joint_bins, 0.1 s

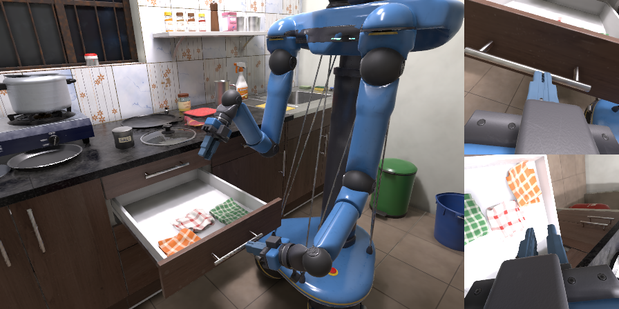R joints -12 8 137 4 -103 -84, 515 -108 831, 64 20 -74, 75 6 66, 19. L joints 19 3 75 74 -86 -101, 491 128 584, 32 -91 -28, -94 -33 0, 2. Torso joints 445. Base. Camera 889 701 1182, -48 -80 -37, -85 52 -4

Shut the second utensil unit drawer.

128 128 128 128 128 128 52 121 127 129 129 134 130 16 128 128 128 128
